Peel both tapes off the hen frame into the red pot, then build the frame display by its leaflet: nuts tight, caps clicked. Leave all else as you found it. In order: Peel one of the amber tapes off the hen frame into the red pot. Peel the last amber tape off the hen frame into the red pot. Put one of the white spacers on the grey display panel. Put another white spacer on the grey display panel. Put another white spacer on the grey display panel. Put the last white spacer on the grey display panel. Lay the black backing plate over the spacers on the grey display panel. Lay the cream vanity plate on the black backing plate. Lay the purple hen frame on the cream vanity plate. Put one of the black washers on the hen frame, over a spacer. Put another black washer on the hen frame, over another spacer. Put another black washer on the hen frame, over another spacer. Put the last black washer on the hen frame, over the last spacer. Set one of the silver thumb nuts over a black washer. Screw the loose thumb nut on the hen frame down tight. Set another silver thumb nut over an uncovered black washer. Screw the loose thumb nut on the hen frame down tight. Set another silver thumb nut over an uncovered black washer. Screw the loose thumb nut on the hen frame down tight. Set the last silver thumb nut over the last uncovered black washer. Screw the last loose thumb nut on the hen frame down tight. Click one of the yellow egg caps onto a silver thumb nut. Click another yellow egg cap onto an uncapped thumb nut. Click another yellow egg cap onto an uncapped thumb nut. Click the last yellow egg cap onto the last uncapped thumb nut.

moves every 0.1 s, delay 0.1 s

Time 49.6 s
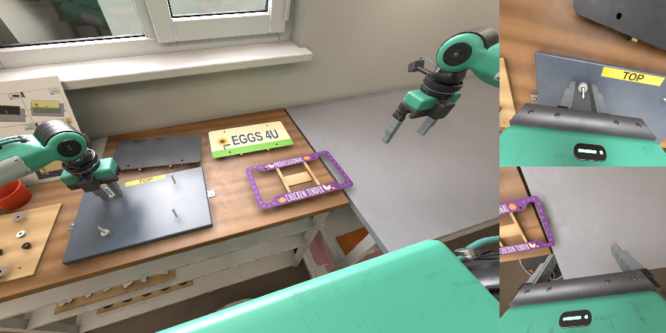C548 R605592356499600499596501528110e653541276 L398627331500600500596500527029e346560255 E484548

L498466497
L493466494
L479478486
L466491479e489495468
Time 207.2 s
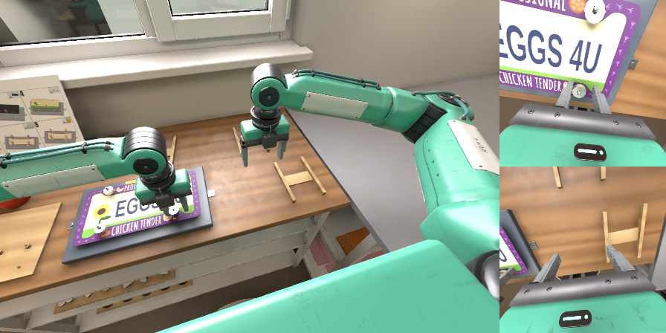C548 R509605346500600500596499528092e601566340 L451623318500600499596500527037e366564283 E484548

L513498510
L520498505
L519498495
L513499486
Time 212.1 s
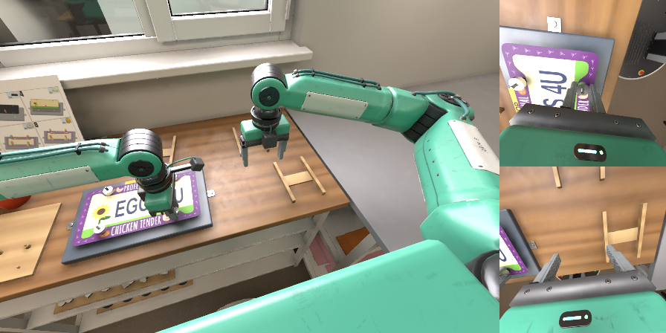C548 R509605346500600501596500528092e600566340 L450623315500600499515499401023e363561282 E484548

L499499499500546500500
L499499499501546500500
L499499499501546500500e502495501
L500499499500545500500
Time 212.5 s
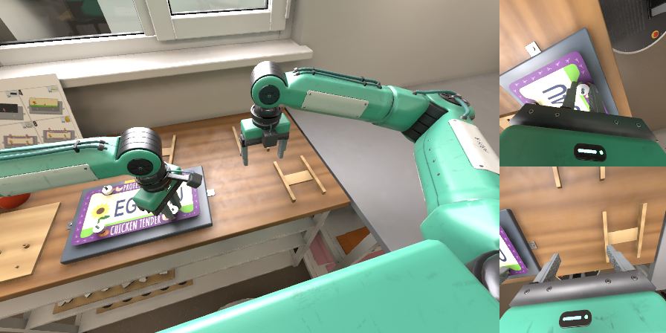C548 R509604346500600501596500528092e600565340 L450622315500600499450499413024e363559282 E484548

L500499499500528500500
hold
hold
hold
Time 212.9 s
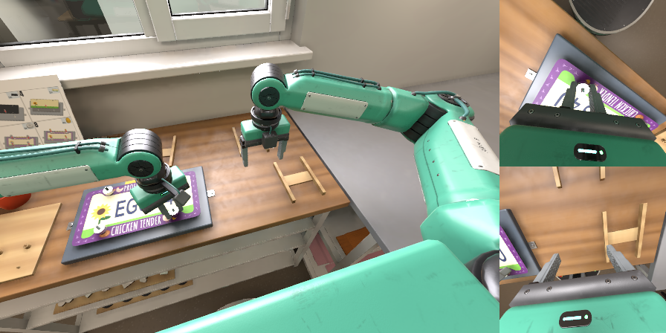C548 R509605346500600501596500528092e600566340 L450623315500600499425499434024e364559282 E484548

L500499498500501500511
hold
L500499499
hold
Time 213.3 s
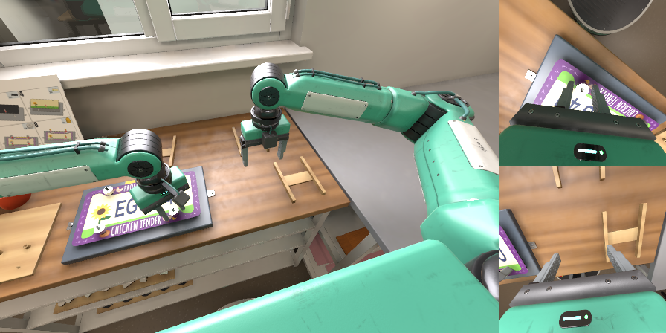C548 R509605346500600501596500528092e601566340 L450623315500600499424499435035e364559282 E484548

L500492499
L500479499
L495475498500496500500
L487480494500489500500
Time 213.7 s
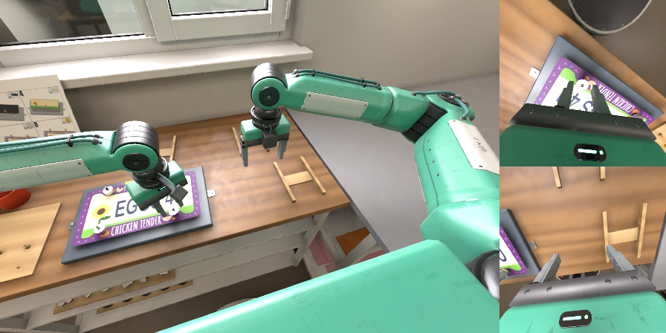C548 R509605346500600501596500528092e600566340 L449616314500600499426499433035e363556281 E484548

L473487491500480500500
L459495487500470500500
L451499484500463500500e469499452
L448500483500461500500e472499448
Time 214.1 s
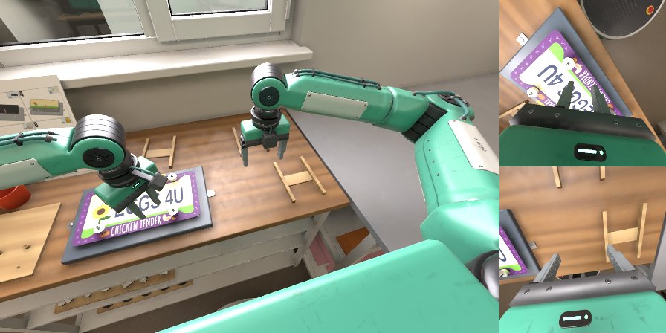C548 R509605346500600500596500528092e601566340 L433613309500600499460499408035e352555265 E484548

L448499483500460500500e473502444
Re500500500 L449499483500461500500e480502445
L448500484500461501500
L448500484500461500500
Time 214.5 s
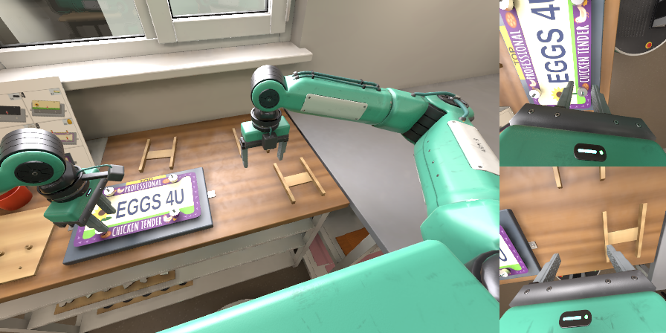C548 R509605346500600500596499528092e601566340 L409613302501600499521499402035e341555239 E484548

L449498484500461500500
L449499483500461500500
L449499484500461500500
L449499484500461500500
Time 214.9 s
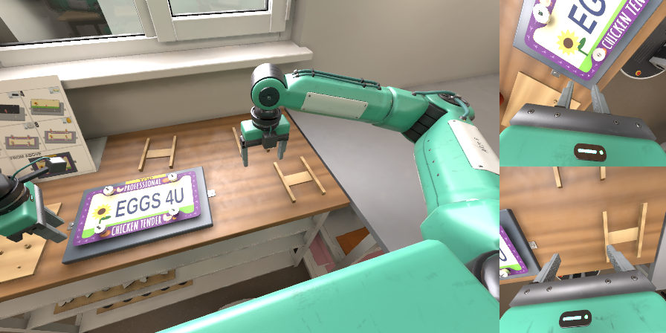C548 R509605346500600501596499528092e601566340 L386613296501600500573499432035e338557215 E484548

L450499484500462501500
L449499483499461501500
L449499484500461500500
L449500484500460500500
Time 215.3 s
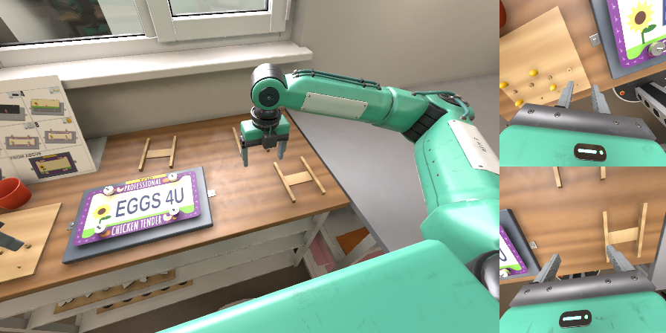C548 R509605346500600501596499528092e601566340 L363613289501600500599499486035e340558198 E484548

L458503486500466500500
L470508490500474500500
L481514494500483501500
L490519497
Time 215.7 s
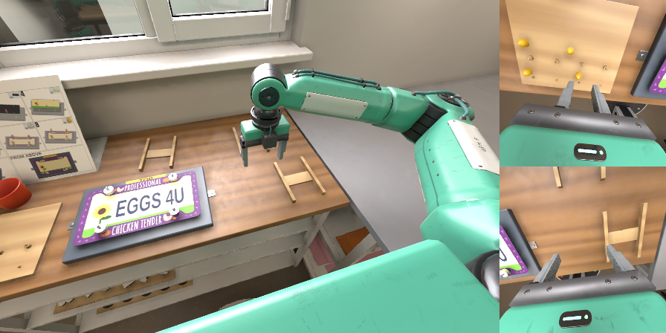C548 R509605346500600501596499528092e601566340 L348617284501600500596499527035e342558191 E484548

L495518498
L499511498
L501505499500500500500
hold
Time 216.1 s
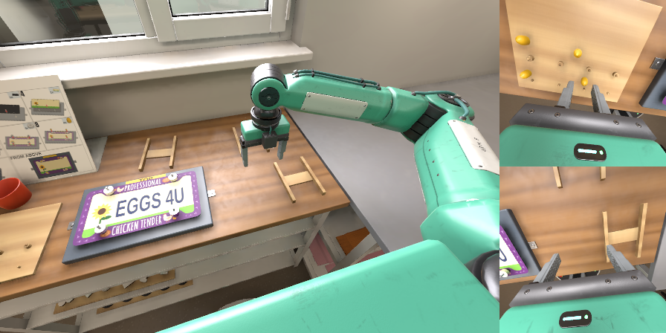C548 R509605346500600501596499528092e601566340 L347623284500600500596500528035e342558191 E484548

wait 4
L502498500
hold
hold
hold
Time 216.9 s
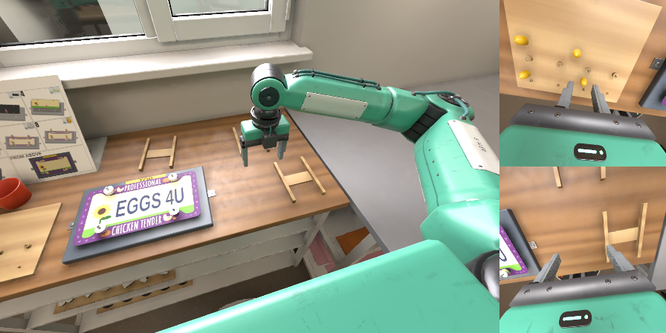C548 R509605346500600501596499528092e601566340 L347623284500600500596500528035e341558191 E484548

L502507500500500500491
L502514500
L501514500
L501511500
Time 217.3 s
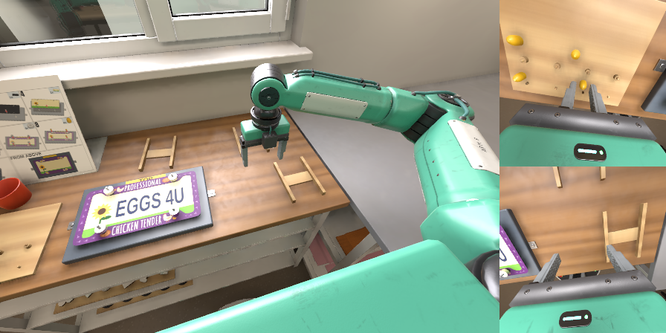C548 R509605346500600501596499528092e601566340 L347628284500600500596500528026e341559192 E484548

L501507499
L502504499
hold
L501499500
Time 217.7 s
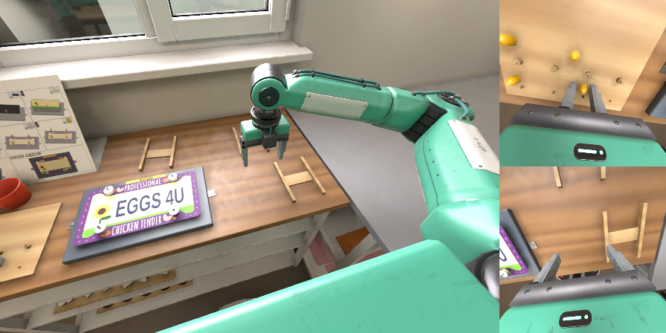C548 R509605346500600501596499528092e601566340 L347631284500600500596500528026e341559193 E484548

hold
hold
L501499500501500500481
hold
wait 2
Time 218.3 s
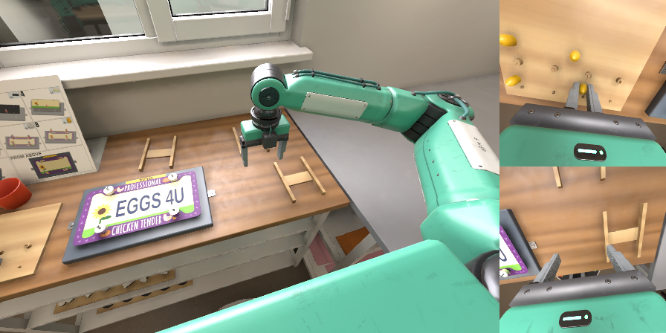C548 R509605346500600501596499528092e601566340 L347631284500600500596500528015e341559193 E484548

L501493499
L501481499
L506469500
L514462503
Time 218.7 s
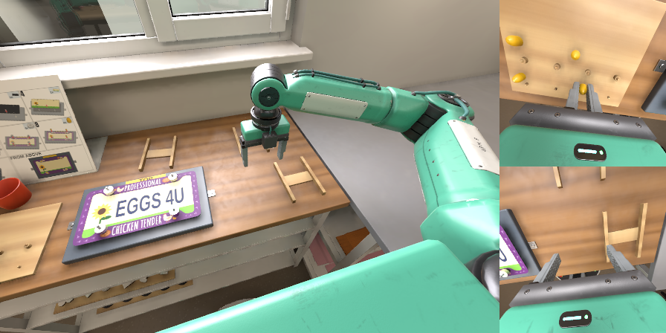C548 R509605346501600501596499528092e601566340 L348623284500600501596499528015e342558192 E484548

L525465507
L538479511
L545490513e495498527
Re500499501 L547496513499501500500e495496530
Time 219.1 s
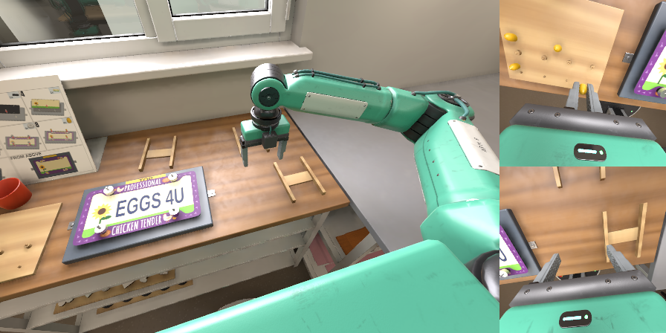C548 R509606346501600501596499528092e601566340 L363614289500600500596500528015e340558198 E484548

L548498514
L548499514
L549500514
L548499514
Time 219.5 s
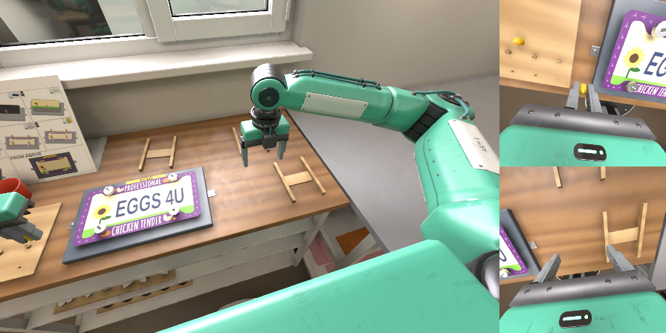C548 R509605346501600501596499528092e601566340 L381613294500600500596500527015e339557210 E484548

Re500501500 L547499513e502496544
L547499513e505495547
L540501511
L527504508
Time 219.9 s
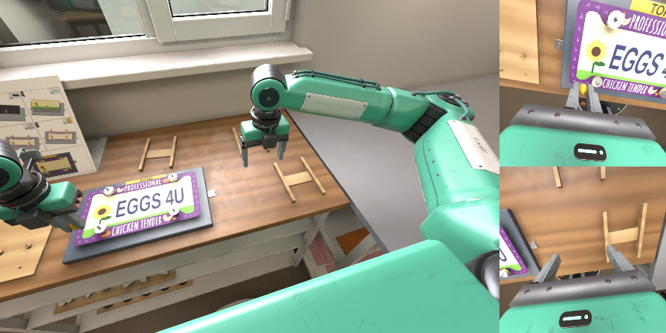C548 R509605346500600501596499528092e601566340 L403614301500600500596500527015e340556233 E484548

L516505504
L507504501
L503503500
hold
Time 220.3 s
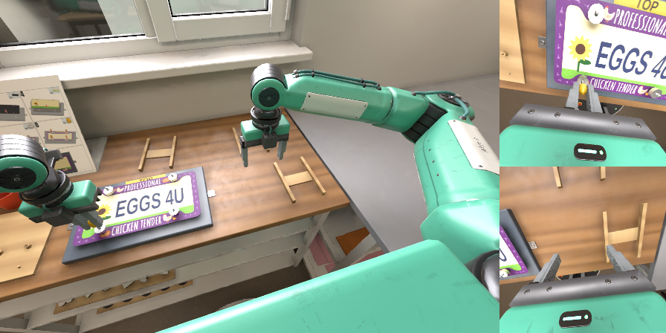C548 R509605346500600501596499528092e601566340 L407616302500600500596500527015e341556238 E484548

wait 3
L500499499
L499500499
hold
hold
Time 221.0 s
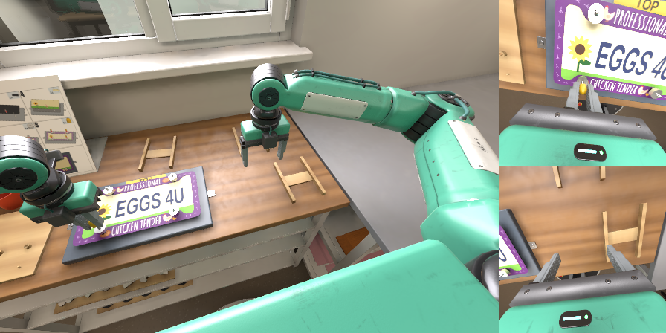C548 R509605346500600501596499528092e601566340 L407616302500600500596500527015e341557237 E484548

hold
L501503499
L501507499
L501507499
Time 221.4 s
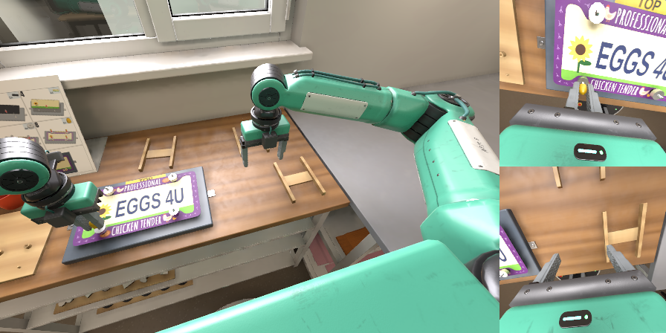C548 R509605346500600501596499528092e601566340 L407618302500600500596500527015e341557238 E484548

L501505499
hold
hold
hold
L501503499
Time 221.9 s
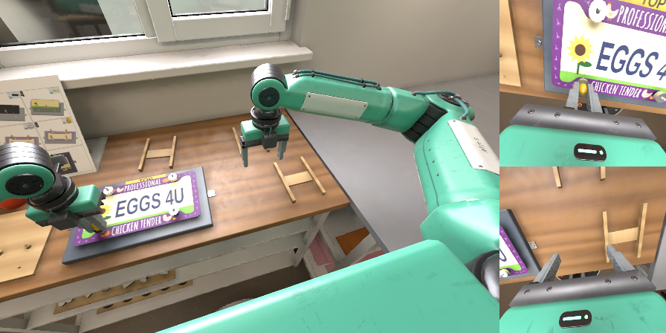C548 R509605346500600501596499528092e601566340 L407619302500600500596500527015e341558238 E484548

L501505499
L501505499
L501506498
hold
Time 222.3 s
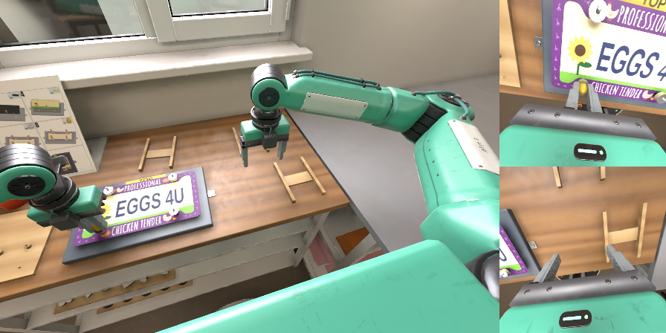C548 R509605346500600501596499528092e601566340 L407620303500600501596500527015e341558238 E484548

hold
L501501498
L501497498
L501496498
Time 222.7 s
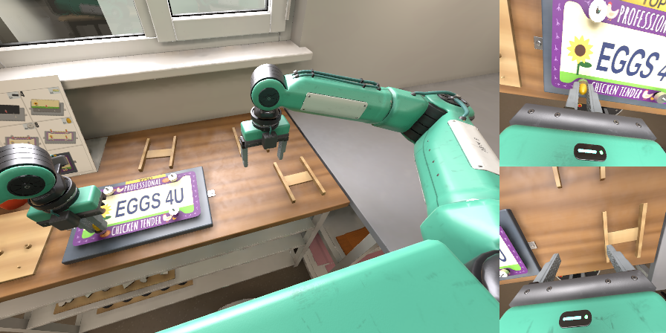C548 R509605346500600500596499528092e601566340 L407620302500600500596500527015e341558237 E484548

hold
hold
hold
L501496498500500500512
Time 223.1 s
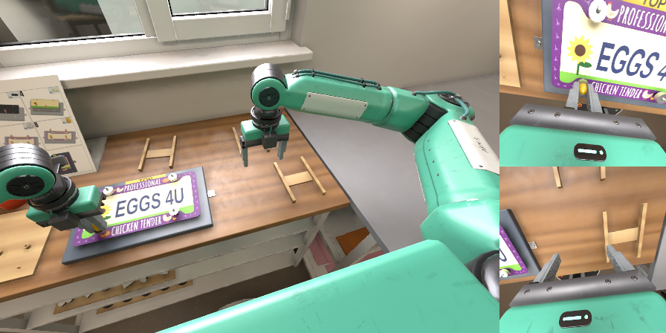C548 R509605346500600501596499528092e601566340 L407620302500600500596500527015e341558237 E484548

hold
hold
hold
L500498500
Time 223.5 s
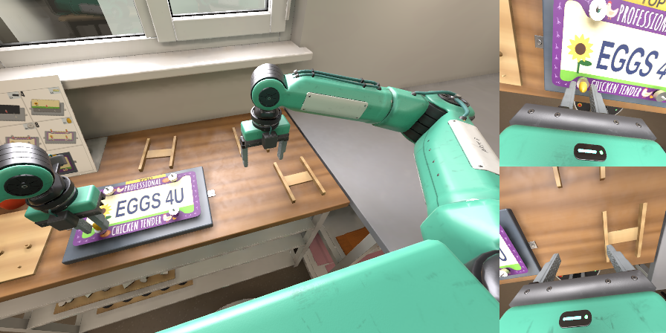C548 R509605346500600501596499528092e601566340 L407619302500600500596500527027e341558237 E484548

L500487500
L498476499
L488477497
L476484496e497493480
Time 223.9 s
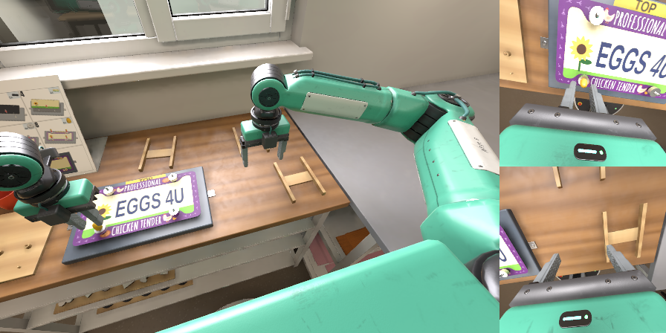C548 R509605346500600501596499528092e601566340 L406613302500600501596500527027e341556237 E484548

L463492496e496496472
L454497495
L450499494
L449499494
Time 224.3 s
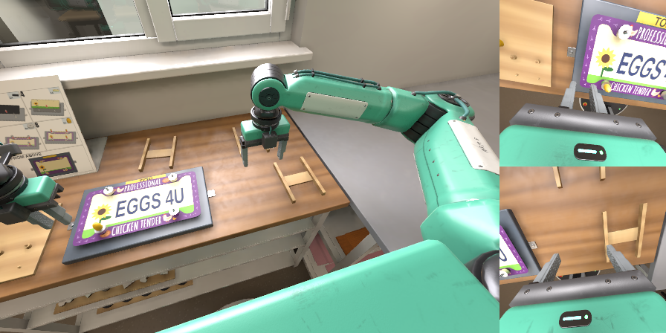C548 R509605346500600501596499528092e601566340 L386610300501600500596499527027e339556220 E484548

L449499494
L451499494500499501500
L451499495
L450499495
